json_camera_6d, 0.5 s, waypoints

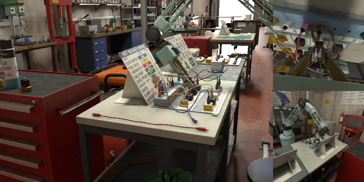R 296 -41 1501, 59 81 -5, 41 -24 88, 26. Base. Camera 1315, -3 -96 -28
{"arm": {"position": [0.296, -0.041, 1.501], "rotation": [-0.697, 0.536, 0.477, 0.413, -0.244, 0.878], "gripper": 0.026}, "base": [0.000, 0.000, 0.000]}

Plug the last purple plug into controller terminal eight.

{"arm": {"position": [0.233, -0.192, 1.465], "rotation": [-0.638, 0.535, 0.555, 0.530, -0.219, 0.820], "gripper": 0.026}, "base": [0.000, 0.000, 0.000]}
